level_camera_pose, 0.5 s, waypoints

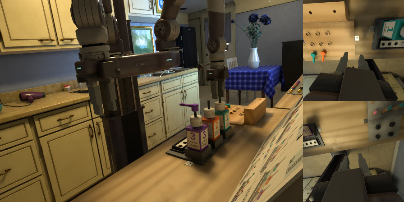R -133 118 485, 0 100 1, -68 1 -74, 30. L 283 215 881, -1 100 0, -82 0 -57, 34. Base. Camera 347, -3 23 97, 99 11 0
R467530371500600501432501426030 L571554470499600500418500443034 B500500500

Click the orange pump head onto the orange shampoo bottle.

L591573506501600501411501453034
